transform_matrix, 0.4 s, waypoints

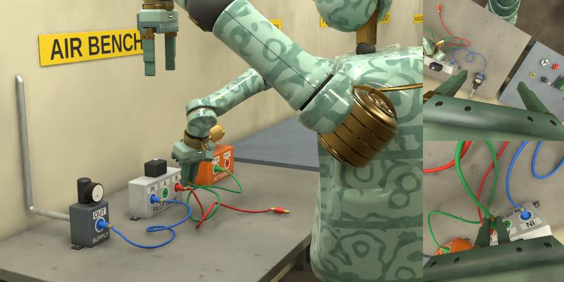R 537 -332 957, 27 -21 -94, 58 82 -2, 14. L 482 -4 1304, 0 0 -100, 0 100 0, 110. Base. Camera 7 1237 1434, 27 -94 -22, -96 -28 -1
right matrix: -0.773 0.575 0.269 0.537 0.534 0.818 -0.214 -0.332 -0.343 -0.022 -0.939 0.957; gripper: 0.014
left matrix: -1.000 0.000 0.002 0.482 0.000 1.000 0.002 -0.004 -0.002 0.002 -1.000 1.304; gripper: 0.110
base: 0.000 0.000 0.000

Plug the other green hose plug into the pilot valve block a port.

right matrix: -0.893 0.318 0.319 0.554 0.292 0.948 -0.127 -0.335 -0.343 -0.020 -0.939 0.927; gripper: 0.000
left matrix: -1.000 0.000 0.002 0.482 0.000 1.000 0.002 -0.003 -0.002 0.002 -1.000 1.304
